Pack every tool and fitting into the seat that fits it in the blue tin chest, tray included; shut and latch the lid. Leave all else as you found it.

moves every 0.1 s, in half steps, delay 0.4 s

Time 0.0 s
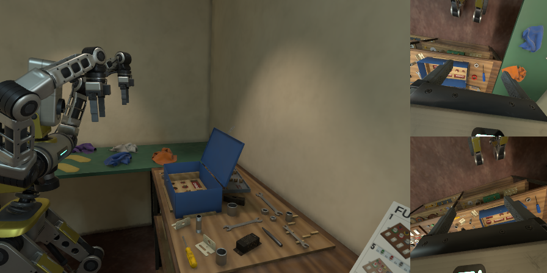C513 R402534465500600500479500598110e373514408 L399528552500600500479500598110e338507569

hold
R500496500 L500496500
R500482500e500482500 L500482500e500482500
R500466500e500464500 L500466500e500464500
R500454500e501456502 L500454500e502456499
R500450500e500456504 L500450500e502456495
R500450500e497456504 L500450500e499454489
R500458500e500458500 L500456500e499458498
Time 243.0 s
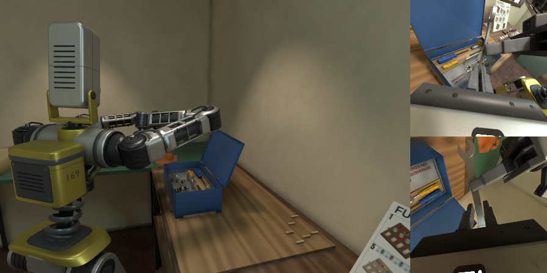C513 R452564539530543585445435553022e503533470 L447573542569544442443483420004e349554534

R511504456468486490500 L513502477514506504500
R517508455468484490500 L522506461524512507500
R522514457468484490500 L531508452531516511500
R524516460468482492500 L532508449531518511500
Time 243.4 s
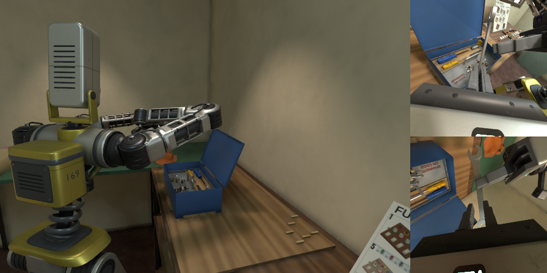C513 R451562532529550582440443556022e504530468 L447573541569544442443483420004e349554534

R526518464468482492500 L531510447529518512500
R529520464468480492500 L531514447529520512500
R530522466469480494500 L530520450529520512500
R531522468470480495500 L529528453528522515500e552470475
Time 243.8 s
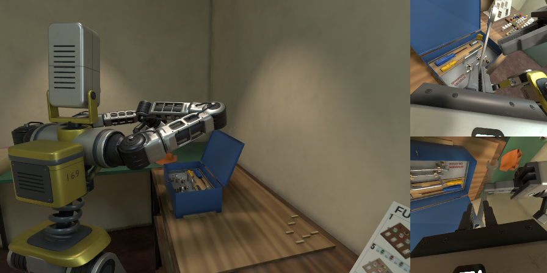C513 R454564522525567570429463560022e508529460 L451574534561556445437493423004e353549533

R532522470470478495500 L525536457528522515500e558474474
R534520475473476496500 L520546456526526515500
R535520477474476498500 L515556460525530516500
R536518479474476498500 L508564468525530516500
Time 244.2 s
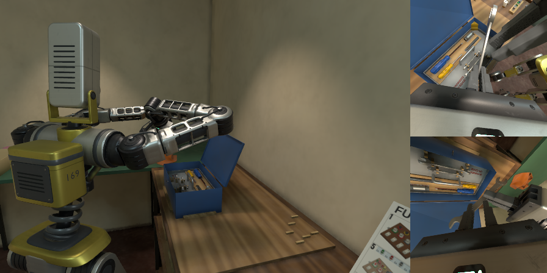C513 R460568515519581556419481555022e513532451 L458577523547573451426503432004e363542530

R540518477474476498500 L500572479525530518500
R535518477476478497500 L498572488525530516500
R523504492488490499500 L496580484525532516500
L496586484526532515500
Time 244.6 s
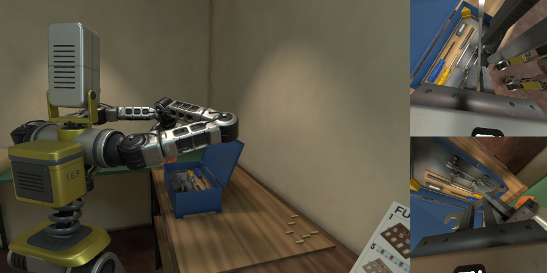C513 R466574507511592539410493542020e517537443 L464586515532586461416506446010e375539524

L502578492523520506500
L498564501514508501500
R505490509502502499500 L495546496
R506488508 L497526495
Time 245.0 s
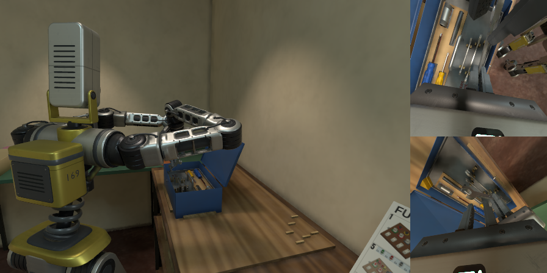C513 R472578502508596527404500528022e518540438 L464600512513593466407499463005e386544517

L499514494
hold
R509486504504504498513
R517472489505510497500
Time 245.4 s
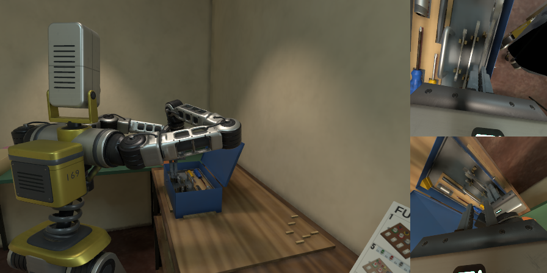C513 R472579502507597523404500527023e518540439 L464611512506596472405497468005e390549514

R526454477506516494500
R546440480506526490500
R562432492509536486500e499480480
R575432514512540485500
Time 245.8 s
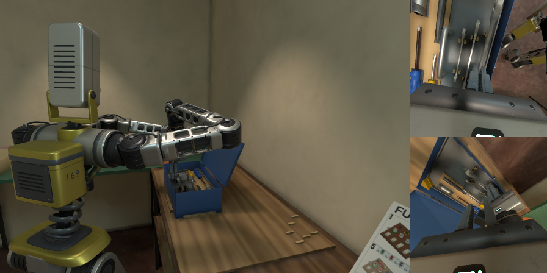C513 R473577501507597523404500528038e518540438 L464612512506596473405498469005e390549514

R568444525507536487500
R566452535507536487500
R564456541509534486500
R565458545511534487500e487466518 L501504497
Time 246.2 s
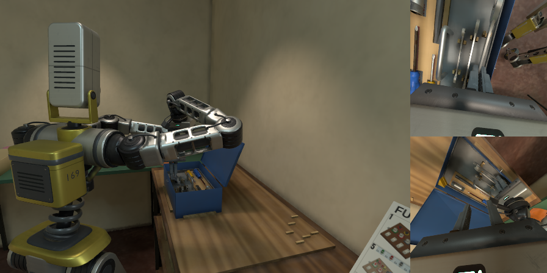C513 R480567497516596524410504543036e518537434 L464613512506597475405498470005e390549514

R564458548513534486500e484456513 L501508497499502498500
R564458548513532486500e483462518 L501510497
R565462549513530486500e482464521 L501510497498502496500
R566464549515530485500e482466521 L501512497
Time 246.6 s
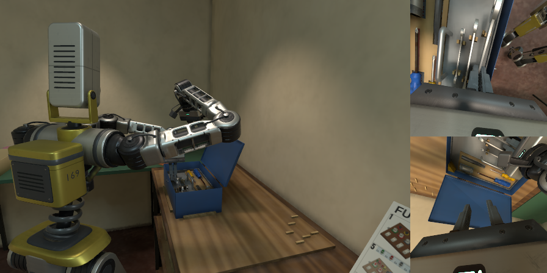C513 R495556504531592523425509565036e517534438 L464613512507597476404500471004e389548515

R568468548518532486500e484476525 L501510497498502496500
R573478548518530486500 L504510498
R572490546516528487500 L504510498499502498500
R563510537514522488500
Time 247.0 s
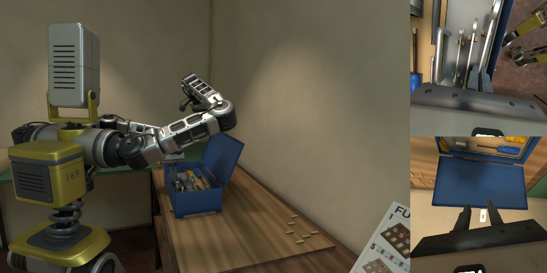C513 R511546516546586522447508584036e512523443 L464615511508597477404501472005e388549516

R550524526511516492500
R529518512506508494500
hold
hold
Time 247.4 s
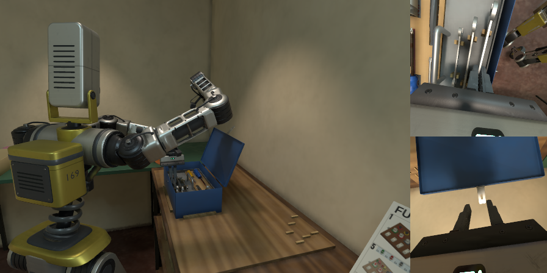C513 R524542525557580519465502594036e510522448 L464617511509597477404502472005e388550516

hold
L500502500497502499500
L500504500496500502500
L500506500
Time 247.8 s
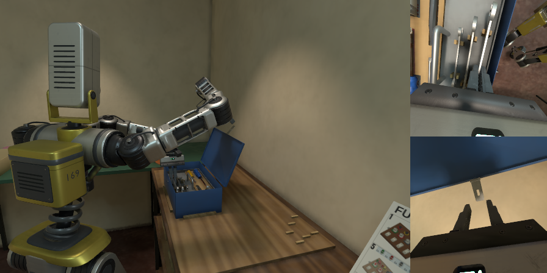C513 R531545528562576519472499596036e510523450 L464617511509597477404502472005e388550516

L500506500
hold
hold
L498504501498502501510
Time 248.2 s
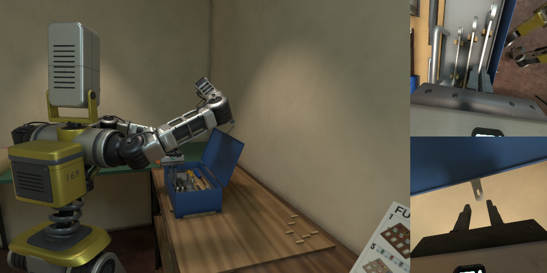C513 R531545528562576519472499596036e510523450 L464617511508597476404501472005e389551515

L498504501498502501508
L501502502
hold
L500494500
